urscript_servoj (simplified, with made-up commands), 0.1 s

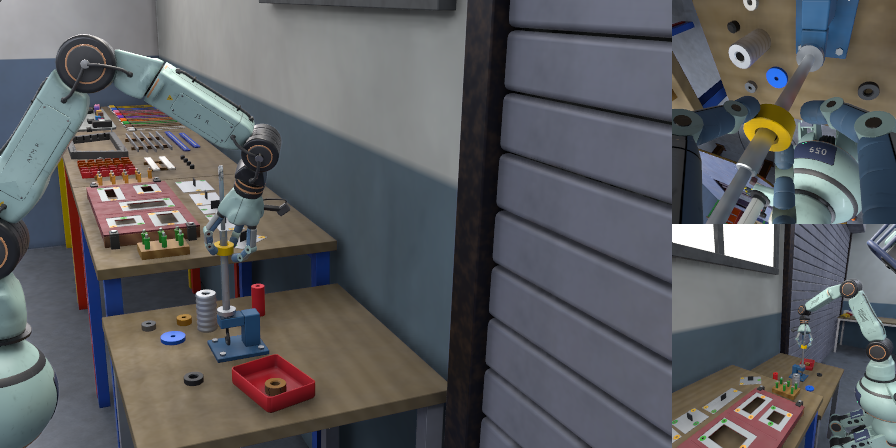R joints 25 16 98 24 74 100, 400 -96 240, -11 40 -91, -72 -66 -20, 40, tips 0 -31 146, 21 12 145, -25 15 147. Torso joints 166. Base. Camera -319 -1431 753, 57 77 -29, 80 -60 0
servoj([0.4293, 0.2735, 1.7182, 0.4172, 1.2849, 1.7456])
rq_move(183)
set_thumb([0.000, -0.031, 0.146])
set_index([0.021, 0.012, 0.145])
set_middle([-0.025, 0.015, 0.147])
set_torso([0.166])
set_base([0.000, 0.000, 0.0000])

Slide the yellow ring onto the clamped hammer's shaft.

servoj([0.4221, 0.3451, 1.7739, 0.4368, 1.1638, 1.6960])
rq_move(210)
set_thumb([0.000, -0.025, 0.145])
set_index([0.021, 0.012, 0.144])
set_middle([-0.020, 0.009, 0.145])
